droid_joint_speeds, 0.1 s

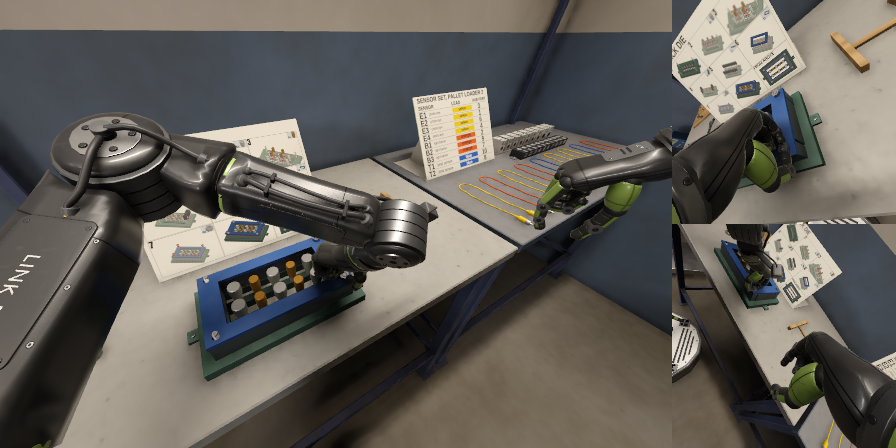R joints 100 77 -67 97 119 -92 -32, 401 -357 201, 0 0 -100, 50 87 0, 19, tips 15 23 124, 15 71 126, 7 43 74, -10 40 66, -21 40 60. L joints 112 3 -101 105 84 -103 139, 406 -16 64, 0 0 -100, -76 -65 0, 5, tips 18 -33 106, 19 -61 108, 6 -43 73, -10 -40 65, -21 -40 58. Torso joints 309. Base. Camera 108 -2 439, 78 0 -62, 0 -100 0

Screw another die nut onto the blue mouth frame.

[0.00, 0.00, 0.00, 0.00, 0.00, 0.00, -0.01, 0.80, 0.000, 0.000, 0.000, 0.000, 0.000, 0.000, 0.000, 0.000, 0.000, 0.000, 0.000, 0.000, 0.000, 0.000, 0.000, -0.07, -0.19, 0.03, -0.34, 0.31, -0.30, 0.51, 1.00, 0.001, -0.017, -0.005, 0.003, 0.018, -0.006, 0.000, 0.000, -0.016, 0.000, 0.001, -0.016, 0.000, 0.000, 0.000, 0.000, 0.000, 0.000, 0.00]
